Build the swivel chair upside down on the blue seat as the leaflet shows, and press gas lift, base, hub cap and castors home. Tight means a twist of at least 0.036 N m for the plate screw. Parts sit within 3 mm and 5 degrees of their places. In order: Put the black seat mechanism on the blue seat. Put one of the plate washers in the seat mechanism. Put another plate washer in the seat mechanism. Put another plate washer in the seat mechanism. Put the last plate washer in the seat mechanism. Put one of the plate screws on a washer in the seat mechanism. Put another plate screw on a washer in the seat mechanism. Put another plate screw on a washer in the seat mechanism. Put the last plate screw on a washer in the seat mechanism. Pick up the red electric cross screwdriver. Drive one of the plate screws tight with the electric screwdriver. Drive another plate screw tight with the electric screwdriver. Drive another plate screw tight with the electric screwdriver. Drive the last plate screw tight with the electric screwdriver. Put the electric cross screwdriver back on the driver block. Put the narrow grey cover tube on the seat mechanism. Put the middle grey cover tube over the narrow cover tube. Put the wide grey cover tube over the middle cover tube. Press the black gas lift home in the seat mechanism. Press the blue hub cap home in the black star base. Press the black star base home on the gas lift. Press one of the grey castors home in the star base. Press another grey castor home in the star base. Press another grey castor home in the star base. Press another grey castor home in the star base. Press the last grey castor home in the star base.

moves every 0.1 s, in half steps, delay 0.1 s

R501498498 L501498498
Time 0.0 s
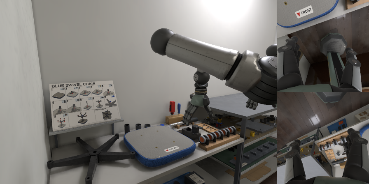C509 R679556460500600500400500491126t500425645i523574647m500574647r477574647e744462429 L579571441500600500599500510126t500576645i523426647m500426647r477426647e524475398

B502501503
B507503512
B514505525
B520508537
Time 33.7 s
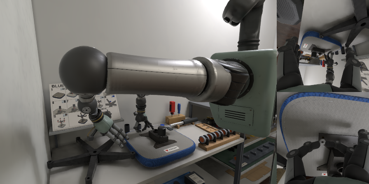C509 R503617511500600500579500561012t500484629i523594636m500513631r477594636e570517489 L465584422533584544420500560126t500576645i523426647m500426647r477426647e474500326

hold
R504504499
R506510498
R506516498
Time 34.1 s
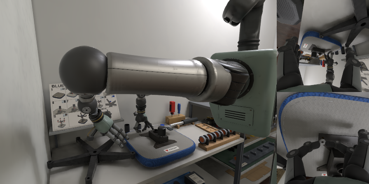C509 R503618511500600500579500561012t500484629i523594636m500513631r477594636e569517488 L465584422533584544420500560126t500576645i523426647m500426647r477426647e474500326

R506518498
R506516498
R504512499
R504508499
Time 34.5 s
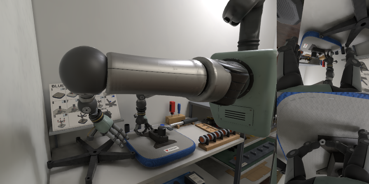C509 R503622511500600500579500561012t500484629i523594636m500513631r477594636e569520487 L465584422533584544420500560126t500576645i523426647m500426647r477426647e474500326

R504506499
hold
hold
hold
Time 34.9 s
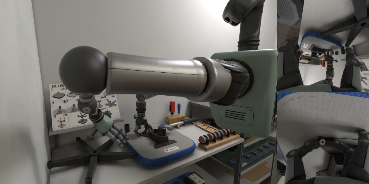C509 R503623511500600501579499561012t500484629i523594636m500513631r477595635e568521486 L465584422533584544420500560126t500576645i523426647m500426647r477426647e474500326

Rt500501500m500499500r500500501
Rt500499500m500499500r500499500
Rm500501500r500500499
Rr500501499
Rt500498500m500502500r500499501
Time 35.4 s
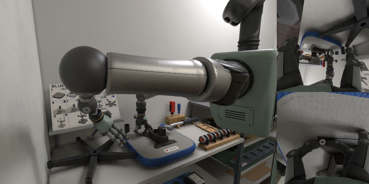C509 R503623511501600501579499561012t500483629i523594636m500513631r477596634e568521486 L465584422533584544420500560126t500576645i523426647m500426647r477426647e474500326

Rt500499500
R504496499
R506490500
R518482504498506501500r500497502
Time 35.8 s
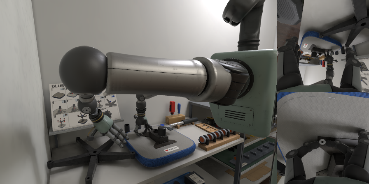C509 R503623511500600501579499561015t500482629i523594636m500515631r477596634e568521486 L465584422533584544420500560126t500576645i523426647m500426647r477426647e474500326

R536470509498514501500i500501499m500501500r500499500
R559458520500522500500i500505497r500504497
R582450528500532500500i500506495r500506496
R600446534498540501500i500506496r500506495
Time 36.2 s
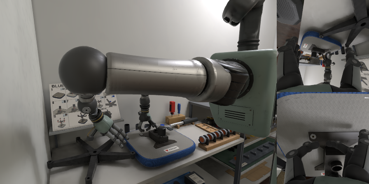C509 R512616515500600500587500550016t500482629i523598633m500516631r477597633e576515497 L465584423533584544420500560126t500576645i523426647m500426647r477426647e474500326

R607446536498542501500r500504497
R609454536498542501500i500504496
R613464537498544499500i500502498e604470549
R615474538498544499500e598470536
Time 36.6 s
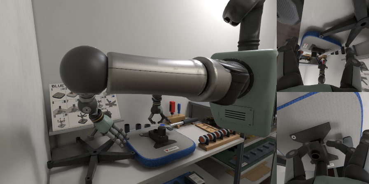C509 R535606523499600500598501519016t500482629i523601630m500516631r477603629e601507515 L465584423533584544420500560126t500576645i523426647m500426647r477426647e474500326

R616482540499544498500
R618488541499544498500
R618488539498544499500
R618492539498544499500 L502498499
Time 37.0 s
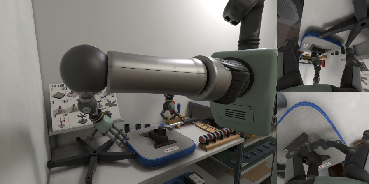C509 R560602532500600499599500486016t500482629i523602629m500516631r477603629e625503523 L465584422533584544420500560126t500576645i523426647m500426647r477426647e474499326

R618498539498544499500
R618504539499544498500
R614512540499542498500
R614520540499542498500
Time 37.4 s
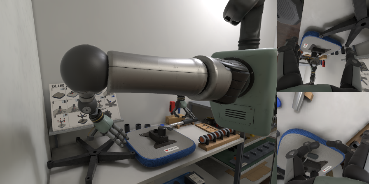C509 R586602541500600498588499453016t500482629i523602629m500516631r477603629e650504523 L465584423533584544420500560126t500576645i523426647m500426647r477426647e474499326

R613524538499544498500
R615526538499544498500
R612528539499542498500
R612534539499544498500
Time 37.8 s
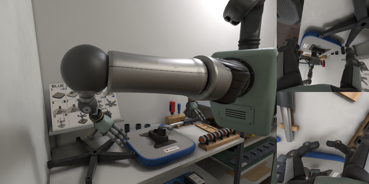C509 R611608550500600497568498427016t500482629i523602629m500516631r477603629e668508519 L465584423533584544420500560126t500576645i523426647m500426647r477426647e474499326

R607540536499544498500
R604550535499544498500
R600556534499544498500
R595558531499542498500
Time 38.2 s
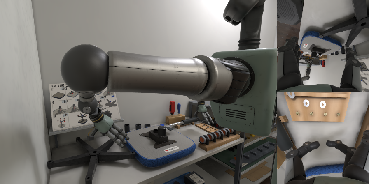C509 R635618559500600496540496408016t500482629i523602629m500516631r477603629e679512514 L465584423533584544420500560126t500576645i523426647m500426647r477426647e474499326

R584552528501536498500
R565540520501528498500
R543526514501518498500
R520512507502510499500
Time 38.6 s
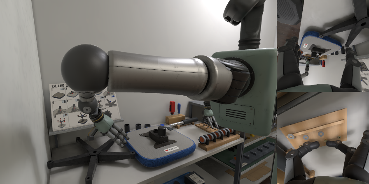C509 R651629565500600496516496401016t500482629i523602629m500516631r477603629e681515513 L465584423533584544420500560126t500576645i523426647m500426647r477426647e474499326

R508502500500504500500
hold
hold
hold
hold
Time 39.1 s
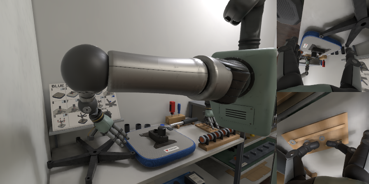C509 R653630565500600496513496401016t500482629i523602629m500516631r477603629e681516513 L465584423533584544420500560126t500576645i523426647m500426647r477426647e474499326

hold
R498498499
R496498499
hold
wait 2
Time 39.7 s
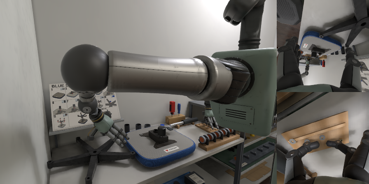C509 R652630565500600496513496401016t500482629i523602629m500516631r477603629e680516514 L465584423533584544420500560126t500576645i523426647m500426647r477426647e474499326

R501504498
R502512499
R502518499
R502520499
R501516498
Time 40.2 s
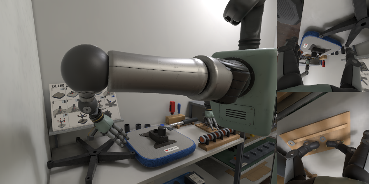C509 R653633566500600496513496401016t500482629i523602629m500516631r477603629e679517514 L465584423533584544420500560126t500576645i523426647m500426647r477426647e474499326

R501510498
R501504498
hold
hold
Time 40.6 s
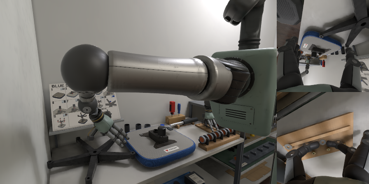C509 R653635565500600496513496401016t500482629i523602629m500516631r477603629e678518514 L465584423533584544420500560126t500576645i523426647m500426647r477426647e474499326

Rt500503500m500496499
Rt500505500m500495499
hold
Rt500501500i500499501m500498499
Rt500500499i500495504m500497498r500497502
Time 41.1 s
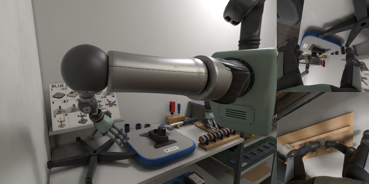C509 R653635566500600496513496401011t500485629i523602629m500513631r477603629e678518514 L465584423533584544420500560126t500576645i523426647m500426647r477426647e474499326

Rt500501499i500494505m500496498r500496504
Ri500494505r500496504
Ri500494504r500494505
Ri500495504r500496503
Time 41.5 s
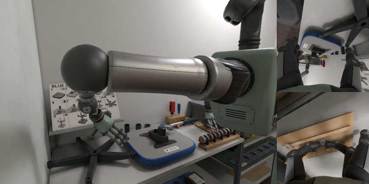C509 R653635565500600496513496401011t500485629i523597634m500513630r477599632e678518514 L465584423533584544420500560126t500576645i523426647m500426647r477426647e474499326

hold
hold
hold
R499494498i500500499m500497499r500504497
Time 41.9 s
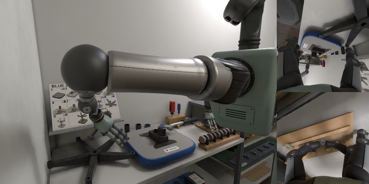C509 R653635565500600496513496401011t500485629i523592637m500513630r477592638e678518514 L465584423533584544420500560126t500576645i523426647m500426647r477426647e474499326

R495488497500498500500i500501499
R486482495500492500500
R465476486500482500500m500498499r500504497
R443472480501472502500e491484506
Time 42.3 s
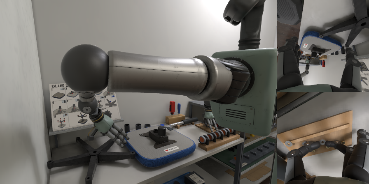C509 R651633565501600495516495401011t500485629i523593637m500513631r477595636e678517514 L465584423533584544420500560126t500576645i523426647m500426647r477426647e474499326

R421472473501460502500i500501499
R401470468502452501500
R391472464501448502500
R391474464501446502500t500501500
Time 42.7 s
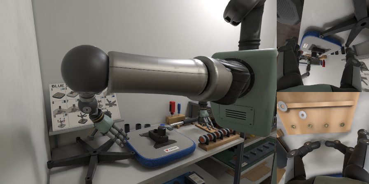C509 R635628560501600497543497410011t500485629i523594636m500513631r477597634e675514516 L465584423533584544420500560126t500576645i523426647m500426647r477426647e474499326

R391476464501446502500
R393478464501446502500e434486524
R389480465501446502500
R389480465501446502500
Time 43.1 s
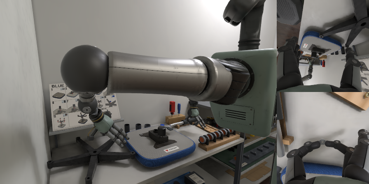C509 R611623552501600497576498435011t500485629i523594636m500513631r477597634e664512520 L465584423533584544420500560126t500576645i523426647m500426647r477426647e474500326

R391484462501446502500
R391486464501448502500
R391486464501448502500
R391488464501446502500
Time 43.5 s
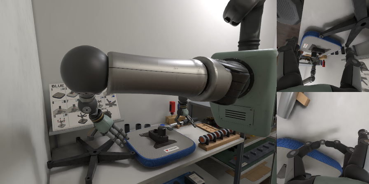C509 R586619544501600498596499471011t500485629i523594636m500513631r477597634e646511524 L465584423533584544420500560126t500576645i523426647m500426647r477426647e474500326

R389490465501446502500
R389490465501446502500
R389492465501446502500e390492481
R394496466501448502500
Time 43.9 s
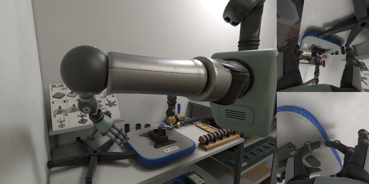C509 R561617536500600499599500512011t500485629i523594636m500513631r477597634e625510523 L465584423533584544420500560126t500576645i523426647m500426647r477426647e474500326

R403498468502452501500
R418500472502460501500
R443500480501472502500
R468500488501482502500
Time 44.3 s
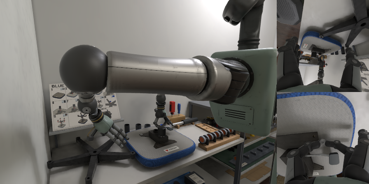C509 R540617529500600500589500547011t500485629i523594636m500513631r477597634e604509517 L465584422533584544420500560126t500576645i523426647m500426647r477426647e474499326

R486498495
hold
hold
hold
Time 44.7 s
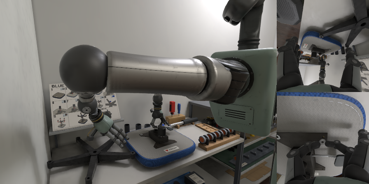C509 R535617528500600500584500554011t500485629i523594636m500513631r477597634e599509514 L465584422533584544420500560126t500576645i523426647m500426647r477426647e474499326

hold
hold
R506500500
hold
hold
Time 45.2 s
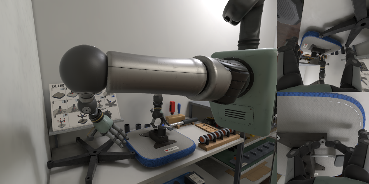C509 R535617528500600500585500553011t500485629i523594636m500513631r477597634e600509515 L465584422533584544420500560126t500576645i523426647m500426647r477426647e474499326

hold
R502504499
R502510499
R502516499
R502520501
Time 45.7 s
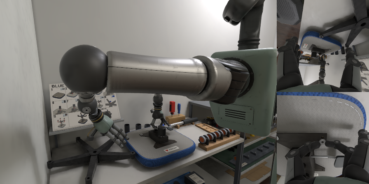C509 R535618528500600500585500553011t500485629i523594636m500513631r477597634e600510515 L465584422533584544420500560126t500576645i523426647m500426647r477426647e474499326

R502518501500500500500
R502512499
R504508499
R504506499
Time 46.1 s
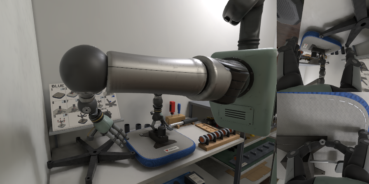C509 R535622528500600500585500553011t500485629i523594636m500513631r477597634e598513514 L465584422533584544420500560126t500576645i523426647m500426647r477426647e474499326

hold
R502500499
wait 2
Rt500501499m500499500
hold
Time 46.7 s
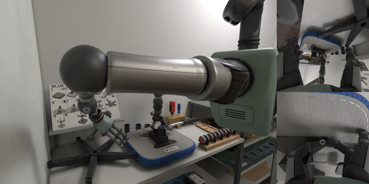C509 R535623528500600500585500553011t500485629i523594635m500513631r477597634e598513514 L465584422533584544420500560126t500576645i523426647m500426647r477426647e474499326

Rt500499500m500501500
hold
Rt500498500
Rt500498500m500502500
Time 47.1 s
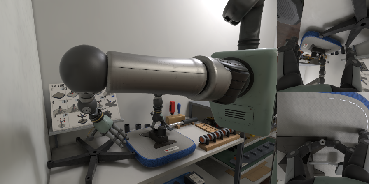C509 R535623528500600500585500553011t500484629i523594635m500513631r477597634e598513514 L465584422533584544420500560126t500576645i523426647m500426647r477426647e474499326

hold
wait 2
R504494501
R509490502500502500500
R525486510500510500500i500502498m500501500r500501499
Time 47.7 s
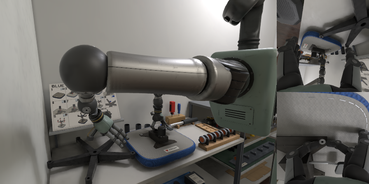C509 R536623528500600500585500553015t500482629i523594635m500515631r477597634e599513514 L465584422533584544420500560126t500576645i523426647m500426647r477426647e474499326

R546484519499518498500i500505496r500503497
R572484529501526498500i500506495r500504496
R593486538501536498500r500504497
R604490543501540498500i500503498
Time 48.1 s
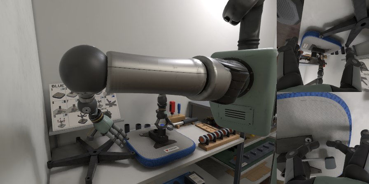C509 R547620533502600501592498539016t500482629i523599632m500516631r477597634e607511518 L465584422533584544420500560126t500576645i523426647m500426647r477426647e474499326

R612496547503542495500i500502499
R614500547503544495500i500502499r500503497
R614502547503544495500i500501499
R613504545503544495500r500502498e574500505
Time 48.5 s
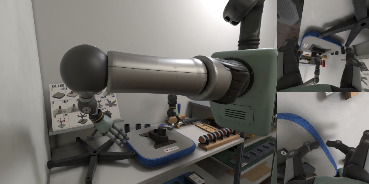C509 R571619544505600502600495507016t500482629i523603629m500516631r477601631e627510523 L465584423533584544420500560126t500576645i523426647m500426647r477426647e474499326

R613504545503544497500e573498504
R609506546503542497500i500503497
R611508545505542497500i500504496
R611512545505544497500i500504496
